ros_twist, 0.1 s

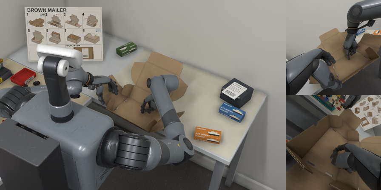R 591 -52 828, -4 -23 -97, 17 96 -24, 0, tips 35 77 94, 30 110 121, 6 40 64, -13 37 59. L 490 133 936, 8 -27 -96, -97 21 -14, 60, tips 17 -6 124, 27 -82 125, 6 -84 125, -16 -83 121. Base. Camera -505 -554 2035, 66 34 -67, 48 -88 2

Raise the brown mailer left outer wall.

right_twist: {linear: {x: 0.000, y: 0.000, z: 0.000}, angular: {x: 0.00, y: 0.00, z: 0.00}}
right_gripper: {position: 0.000}
right_thumb: {thumb_x: 0.000, thumb_y: 0.000, thumb_z: 0.000}
right_index: {index_x: 0.000, index_y: 0.000, index_z: 0.000}
right_middle: {middle_x: 0.000, middle_y: 0.000, middle_z: 0.000}
right_ring: {ring_x: 0.000, ring_y: 0.000, ring_z: 0.000}
left_twist: {linear: {x: -0.027, y: -0.091, z: -0.091}, angular: {x: 0.66, y: -0.49, z: 0.03}}
left_gripper: {position: 0.043}
left_thumb: {thumb_x: 0.000, thumb_y: -0.019, thumb_z: 0.000}
left_index: {index_x: 0.000, index_y: 0.000, index_z: 0.000}
left_middle: {middle_x: 0.000, middle_y: 0.039, middle_z: 0.000}
left_ring: {ring_x: 0.004, ring_y: 0.029, ring_z: 0.000}
cmd_vel: {linear: {x: 0.000, y: 0.000}, angular: {z: 0.00}}
